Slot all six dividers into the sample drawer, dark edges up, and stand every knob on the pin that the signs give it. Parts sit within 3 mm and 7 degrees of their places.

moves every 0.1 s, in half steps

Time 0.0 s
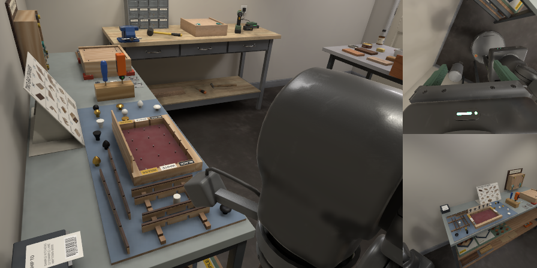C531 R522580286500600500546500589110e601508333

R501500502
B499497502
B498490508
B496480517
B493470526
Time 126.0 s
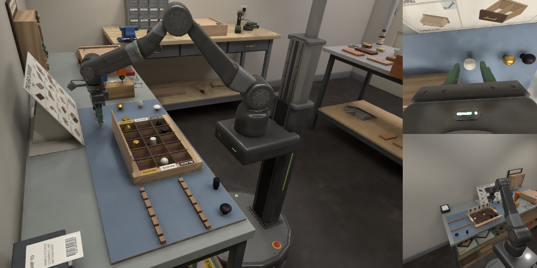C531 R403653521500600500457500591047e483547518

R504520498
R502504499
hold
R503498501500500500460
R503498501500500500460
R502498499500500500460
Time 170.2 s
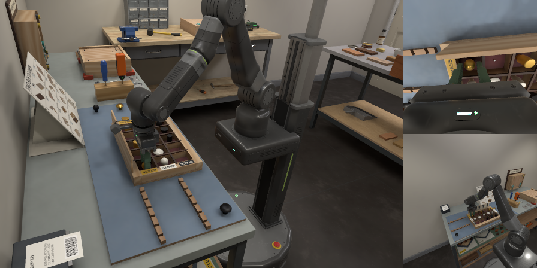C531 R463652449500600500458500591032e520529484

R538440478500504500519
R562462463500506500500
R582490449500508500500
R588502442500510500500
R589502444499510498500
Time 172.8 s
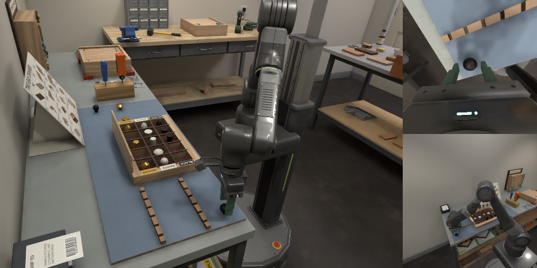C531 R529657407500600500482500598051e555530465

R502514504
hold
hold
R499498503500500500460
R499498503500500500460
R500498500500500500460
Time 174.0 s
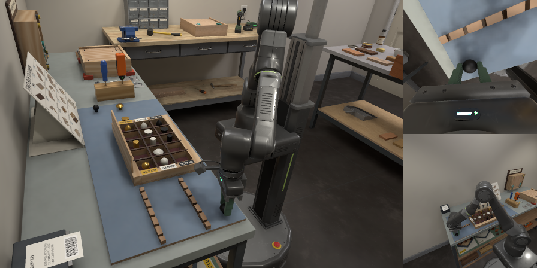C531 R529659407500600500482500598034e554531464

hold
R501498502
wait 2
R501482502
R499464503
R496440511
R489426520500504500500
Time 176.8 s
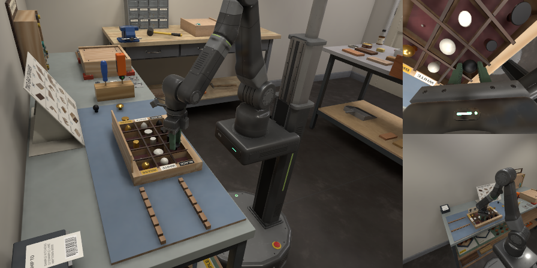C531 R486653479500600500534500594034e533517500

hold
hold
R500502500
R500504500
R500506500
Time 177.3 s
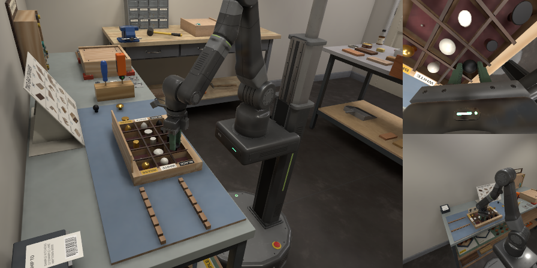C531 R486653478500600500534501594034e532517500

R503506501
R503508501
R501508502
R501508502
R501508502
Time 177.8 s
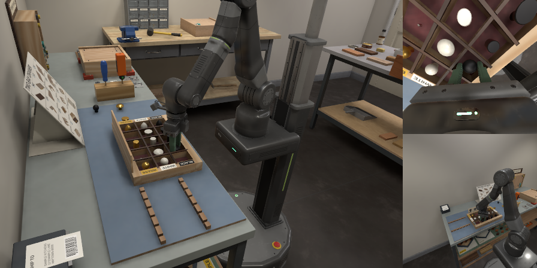C531 R486656478500600500534501594034e531518498

hold
hold
hold
R500498500500502500510
R500498500500500500505
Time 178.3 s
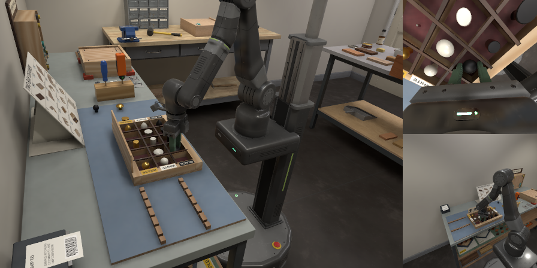C531 R486656478500600500534500594034e530519498

R501500502500500500500
hold
hold
hold
hold
hold
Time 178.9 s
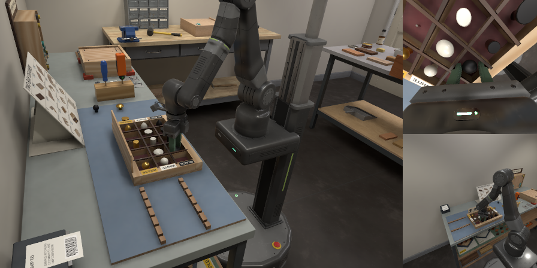C531 R486657479500600500534500594039e530519498

R502488499
R502470499
R493452510500502500500
R478438523500506500500
R456448542500512500508
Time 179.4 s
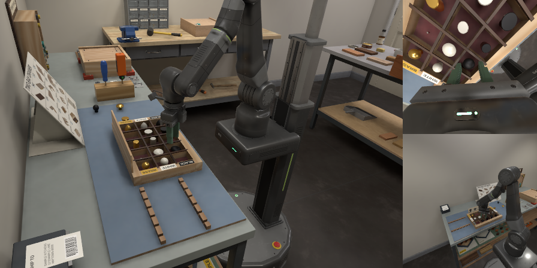C531 R482645482500600499537501593039e535515504

R434474559500516500500
R424494570500520500500
R421500573500522500500
R421500573500520500500
R421500572503520501500
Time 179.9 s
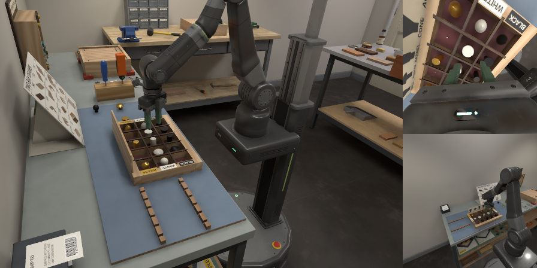C531 R461644501500600499554501584047e525517511

R421500572503522501500
R421500572501522502500
R421500573501520502500
R423498573501518502500
R424500570500518500500
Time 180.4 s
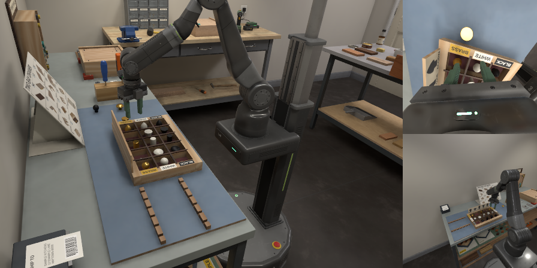C531 R438644521500600499570500572047e510524518

R429502566500518500500
R444508552501514502500
R471514529501510502500
R491512509
R500506500501502502500
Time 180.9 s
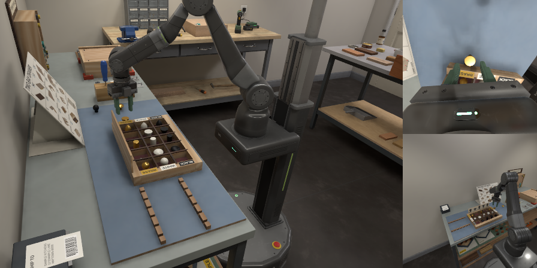C531 R428647530500600499576500565047e500530523

hold
hold
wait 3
R503498497
hold
R504498498
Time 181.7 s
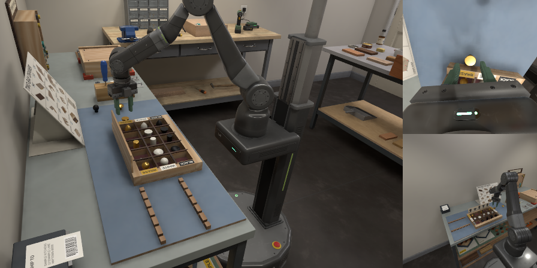C531 R428647529500600500577501564047e500530523

hold
hold
R502518499
R502536499
R502542499
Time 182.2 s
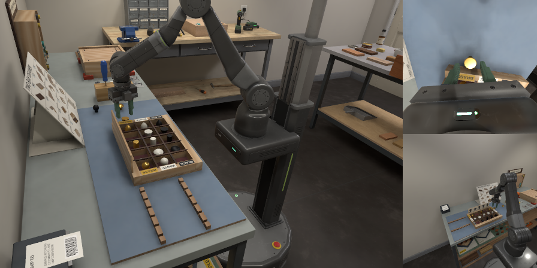C531 R428652529500600500577501564047e498532522

R502534499
R504520500
hold
R502498499
R500498500500500500460
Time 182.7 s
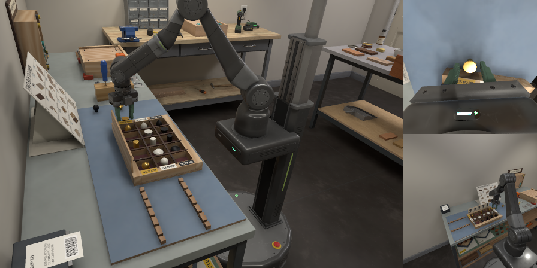C531 R428656529500600500577501564047e495534522

R502498499500500500460
R502498499500500500460
hold
R503498501500500500462
hold
hold
R502498499
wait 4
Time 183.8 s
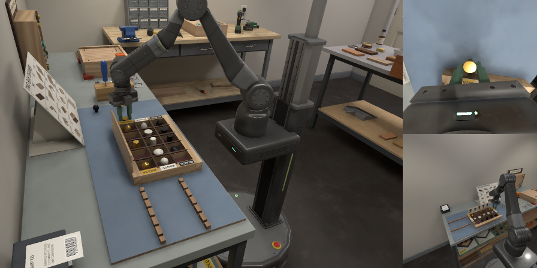C531 R428656529500600500577500564030e495534522

R502480499
R504458498
R507436490500496500500
R512428477500492500500
R520448453500482500500
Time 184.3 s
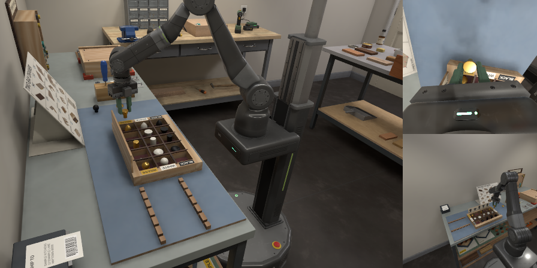C531 R428646528500600499575501566030e502528522

R530476431500470500500
R533494419500464500500
R534498416500464500500
R539502416500466500500
R537508417500468500500
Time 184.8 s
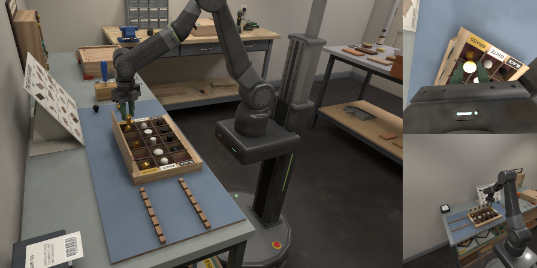C531 R437641508500600500553500585030e510525512

R528518432498470501500
R522528452497476499500
R513534474499488498500
R505532491500496500500
R504518498
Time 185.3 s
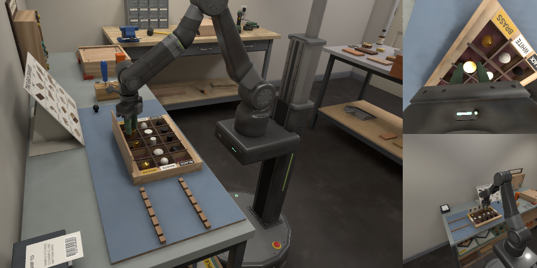C531 R442650494500600500534500594030e509527506

R503504501
hold
hold
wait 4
R501500502
R502504504
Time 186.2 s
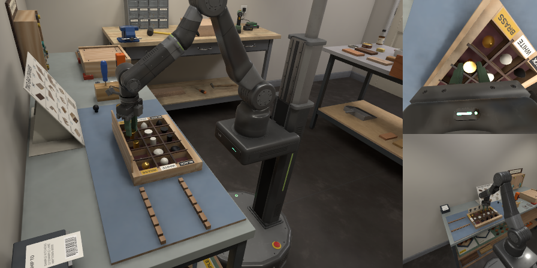C531 R442651494500600499534500594030e508527506

R503506501
R502506499
R502506499
R503508501
R503508501
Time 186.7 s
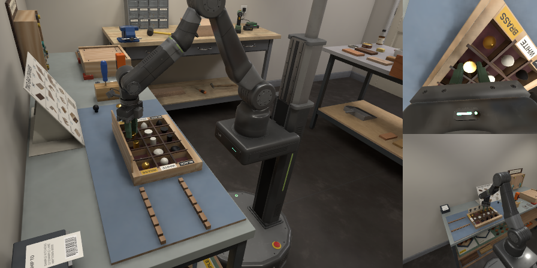C531 R442653494500600499534501594030e507528505

R503506501
R503504501
hold
hold
R503500501500500500510
R503500501500500500506
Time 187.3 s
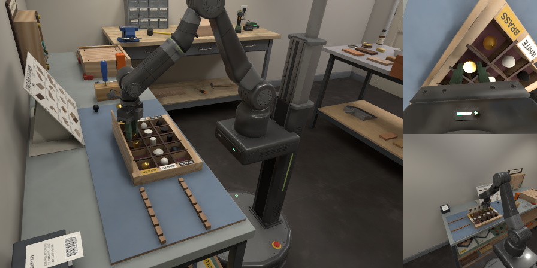C531 R442654494500600499534501594031e506529505

hold
hold
R500498500
hold
R500490500
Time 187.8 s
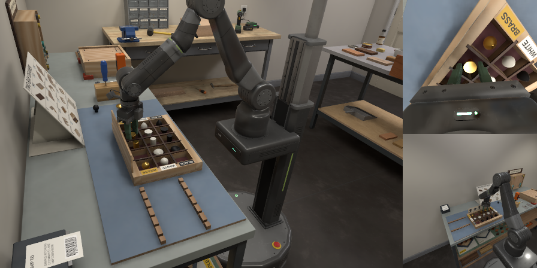C531 R442654494500600499534501594036e506529505

R503474501
R501450502500496500500
R498424505500492500500
R491412513500488500508
R479410527500482500500
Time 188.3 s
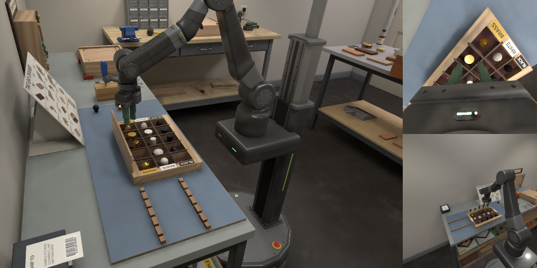C531 R441636496500600499527501596037e514523509

R464430545500480500500
R448464564500480500500
R437494573502482499500
R434510576502484499500
R436516576500486500500
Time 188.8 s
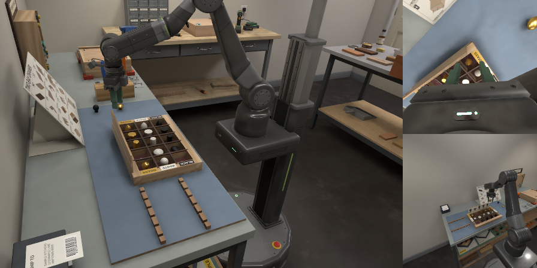C531 R424631515501600500509500600044e507526516

R438518577501486502500
R437518575501486502500
R436518576501486502500
R436518576501486502500
R437516575500486500500
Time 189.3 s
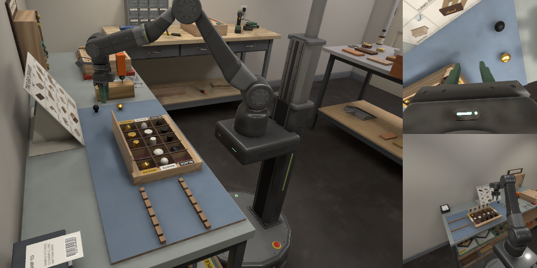C531 R406636536500600499496501600044e491537525

R437516575500486500500
R437518575501488502500
R439522569501488502500
R447530562501488502500
R464532545501490502500
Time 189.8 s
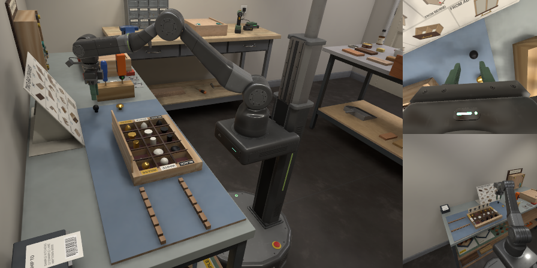C531 R389643555500600499484501599044e476555534

R483528521
R498518505
R502506499
hold
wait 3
R503496497
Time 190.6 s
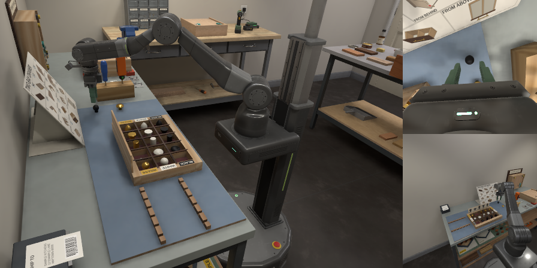C531 R388647556500600500483500598044e473559536

hold
hold
hold
R504510498
R505524498
R505538498
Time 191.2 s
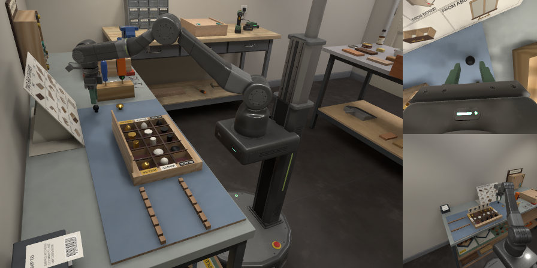C531 R388649556500600500483500598044e473559536

R504542500
R503536501
R502524499
R504512498
hold
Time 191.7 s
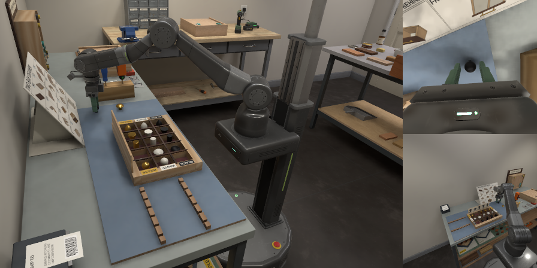C531 R388658556500600500483500598044e471563536

hold
R502496499500500500460
R502496499500500500460
R502498499500500500460
hold
R504498498500500500473
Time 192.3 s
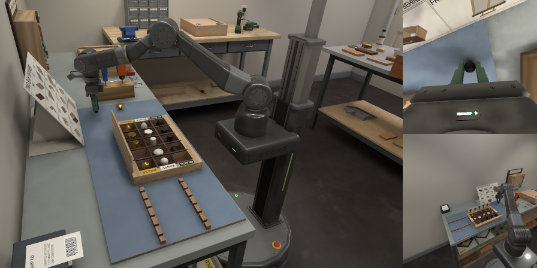C531 R388658556500600500483500598026e471563536

hold
hold
R502498499
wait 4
R502484499
R505466498
R518442487500496500500
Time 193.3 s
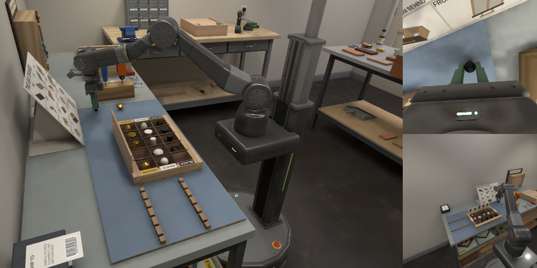C531 R388655556500600500483500598026e472561536

R533428472500494500500
R553442452500494500500
R570468437500494500500
R580486430500494500500
R582494429500496500500
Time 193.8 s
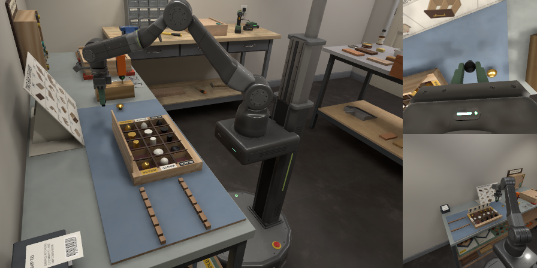C531 R403643542500600500477500597026e485543529

R580496430500496500500
R580496430499494498500
R580498430499494498500
R579498428500494500500
R581498428500496500500
